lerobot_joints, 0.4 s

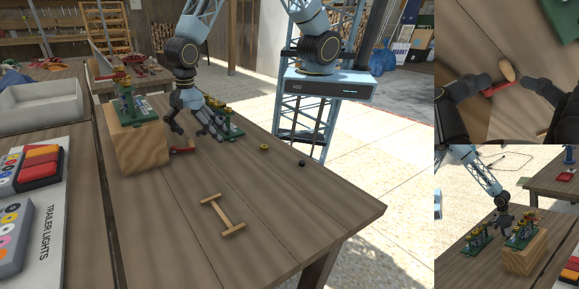R joints 48 36 13 109 -12 37 -124, 556 -387 52, 0 0 -100, -11 99 0, 46, tips 0 -37 159, 30 125 157, 0 33 160, -30 121 160. Torso joints 450. Base. Camera 1179 -36 436, -79 -31 -52, -36 93 -2
{"j1.pos": 47.8, "j2.pos": 35.6, "j3.pos": 12.5, "j4.pos": 108.6, "j5.pos": -12.1, "j6.pos": 37.2, "j7.pos": -124.3, "grip.pos": 30, "thumb_x.pos": 0.0, "thumb_y.pos": -36.6, "thumb_z.pos": 159.2, "index_x.pos": 30.3, "index_y.pos": 124.8, "index_z.pos": 156.9, "middle_x.pos": 0.0, "middle_y.pos": 32.8, "middle_z.pos": 160.0, "ring_x.pos": -30.3, "ring_y.pos": 120.9, "ring_z.pos": 160.4, "t1.pos": 450.0, "forward.pos": 0.0, "left.pos": 0.0, "turn_left.pos": 0.0}

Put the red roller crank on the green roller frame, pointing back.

{"j1.pos": 47.4, "j2.pos": 36.6, "j3.pos": 12.2, "j4.pos": 108.7, "j5.pos": -12.5, "j6.pos": 36.1, "j7.pos": -123.8, "grip.pos": 29, "thumb_x.pos": 0.0, "thumb_y.pos": -37.0, "thumb_z.pos": 159.5, "index_x.pos": 30.3, "index_y.pos": 124.1, "index_z.pos": 157.5, "middle_x.pos": 0.0, "middle_y.pos": 30.6, "middle_z.pos": 159.5, "ring_x.pos": -30.3, "ring_y.pos": 125.1, "ring_z.pos": 156.4, "t1.pos": 449.9, "forward.pos": 0.0, "left.pos": 0.0, "turn_left.pos": 0.0}
